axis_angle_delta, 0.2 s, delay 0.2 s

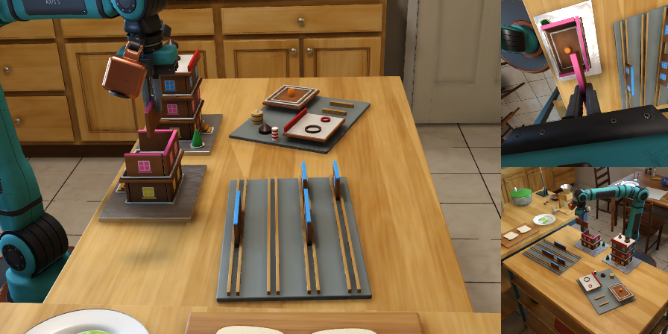R 510 -85 1101, 0 0 -100, 97 24 0, 8. Base. Camera 1120 -1228 1597, -30 84 -45, 95 31 -5

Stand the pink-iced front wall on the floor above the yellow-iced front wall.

position: -9.4 4.2 -5.5; rotation: 0.00 0.06 -1.00 0.5; gripper: 0.9
base: 0.0 0.0 0.0
